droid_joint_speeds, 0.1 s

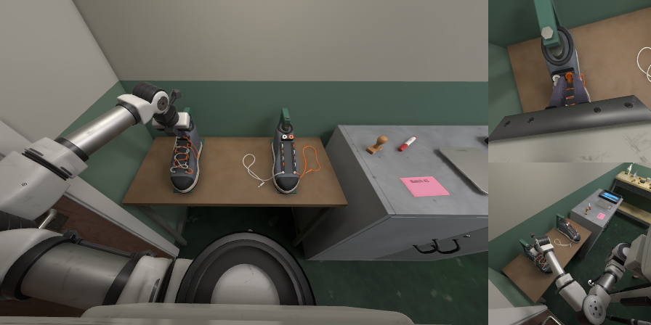R joints -88 103 86 109 87 66 -25, 734 246 180, 43 0 -90, 1 -100 0, 14. Torso joints 615. Base. Camera 246 1 601, 63 1 -77, 1 -100 0

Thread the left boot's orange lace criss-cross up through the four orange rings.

[-0.07, 0.06, -0.10, 0.05, -0.10, 0.06, 0.02, 0.87, 0.000, 0.000, 0.000, 0.00]
